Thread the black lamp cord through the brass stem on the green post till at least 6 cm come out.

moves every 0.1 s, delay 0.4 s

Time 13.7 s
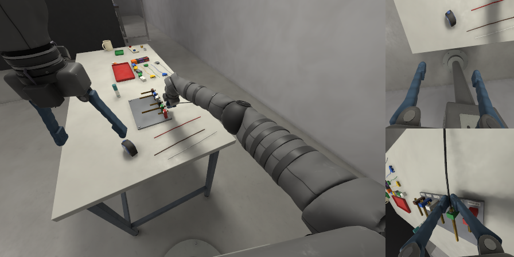C546 R463634430474582551537557427004e534572333 L440569309500600500598500518124e368526274

hold
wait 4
R505500502500500501500
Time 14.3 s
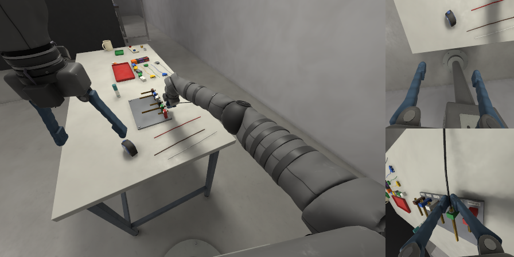C546 R463634429474582551537557427004e534572333 L440569309500600500598500518124e368526274

R515501506501500504500
R528503512501500507500
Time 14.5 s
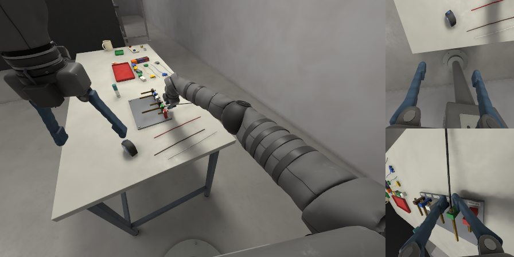C546 R463634430474582551537557427014e534572333 L440569309500600500598500518124e368526274

R541505517501500511500
R545505519501500512500
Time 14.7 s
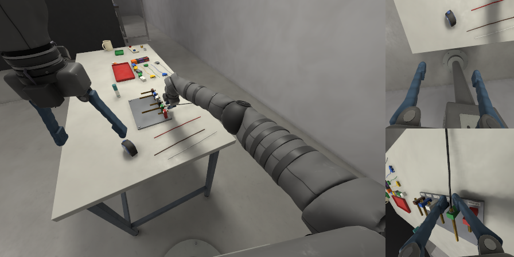C546 R463634429474582551537557427014e534572333 L440569309500600500598500518124e368526274

R543504518501500512500
R532502513501500509500
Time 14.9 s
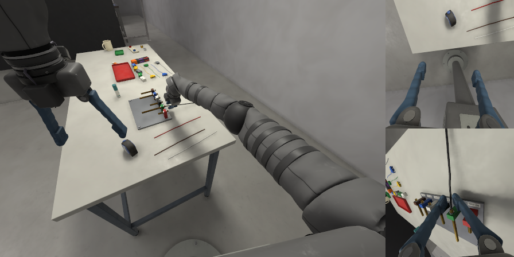C546 R465633430473582551537558427014e536573333 L440569309500600500598500518124e368526274

R520502508
hold
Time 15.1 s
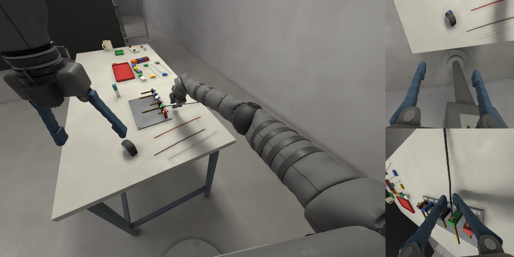C546 R472634433468579552533560427014e543575334 L440569309500600500598500518124e368526274

hold
hold
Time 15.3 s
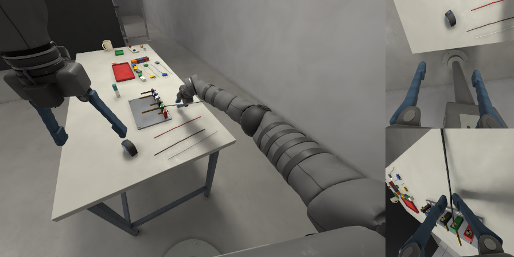C546 R479635436463577552529563427014e550577335 L440569309500600500598500518124e368526274

R500500500
hold
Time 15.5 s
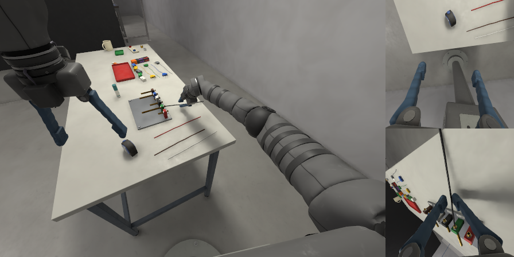C546 R482635437461576552527564428014e554579335 L440569309500600500598500518124e368526274

hold
hold
